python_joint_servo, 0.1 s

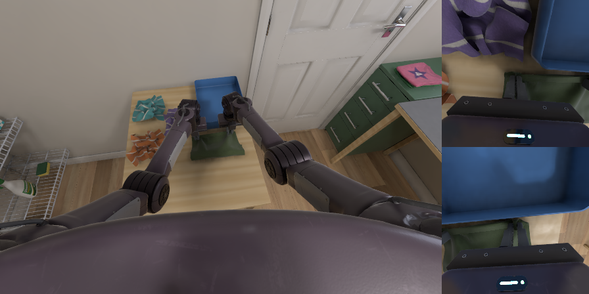R joints 44 -9 -15 29 -11 -72 21, 614 -67 780, 1 0 -100, 11 -99 0, 8. L joints 32 -9 -11 47 7 -79 14, 588 97 779, 0 0 -100, 11 -99 0, 2. Torso joints 816. Base. Camera 123 -2 1509, 49 -2 -87, -4 -100 0
right.servo_j([0.761, -0.161, -0.256, 0.503, -0.196, -1.259, 0.372])
right.gripper.move(0.008)
left.servo_j([0.552, -0.152, -0.194, 0.821, 0.123, -1.384, 0.236])
left.gripper.move(0.002)
torso.move(0.816)
base.move(0.000, 0.000, 0.000)

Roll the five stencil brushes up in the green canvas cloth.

right.servo_j([0.761, -0.161, -0.257, 0.503, -0.195, -1.258, 0.372])
left.servo_j([0.553, -0.151, -0.195, 0.820, 0.124, -1.383, 0.236])
left.gripper.move(0.005)
